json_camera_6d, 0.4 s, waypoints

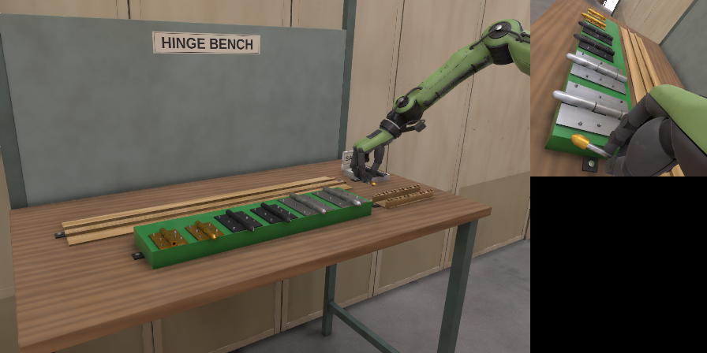R 285 1 1193, -8 97 25, -98 -3 -20, 2, tips 15 38 124, 24 53 126, 7 55 125, -10 42 56. Base. Camera 431, 2 -96 -29
{"arm": {"position": [0.285, 0.001, 1.193], "rotation": [0.184, 0.256, -0.949, -0.980, -0.031, -0.198], "gripper": 0.002, "thumb": [0.015, 0.038, 0.124], "index": [0.024, 0.053, 0.126], "middle": [0.007, 0.055, 0.125], "ring": [-0.010, 0.042, 0.056]}, "base": [0.000, 0.000, 0.000]}

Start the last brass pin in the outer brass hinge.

{"arm": {"position": [0.266, -0.001, 1.191], "rotation": [-0.042, 0.288, -0.957, -0.984, -0.180, -0.011], "gripper": 0.000, "thumb": [0.017, 0.048, 0.121], "index": [0.023, 0.046, 0.123], "middle": [0.006, 0.052, 0.124], "ring": [-0.010, 0.042, 0.056]}, "base": [0.001, 0.000, 0.002]}
